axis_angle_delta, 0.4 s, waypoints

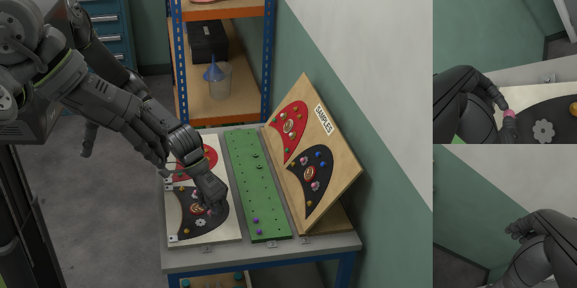R 365 -390 546, 0 0 -100, 100 0 0, 81, tips 13 -10 103, 18 89 104, 3 90 105, -11 90 102, -24 88 86. L 439 1 42, 1 0 -100, -78 63 0, 4, tips 14 -26 90, 15 -48 92, 5 -37 58, -8 -34 52, -18 -33 47. Base. Camera 517 -871 923, -5 80 -60, 100 5 -2

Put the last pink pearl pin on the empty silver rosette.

right position: 0.0 0.0 0.0; rotation: -0.97 -0.22 -0.14 0.1
left position: -2.5 0.2 -1.2; rotation: 0.13 0.95 -0.27 0.5; gripper: 0.1; thumb: 0.0 -0.2 -0.1; index: 0.0 0.3 -0.2; middle: 0.0 0.0 0.0; ring: 0.0 0.0 0.0; little: 0.0 0.0 0.0
base: 0.0 0.0 0.0
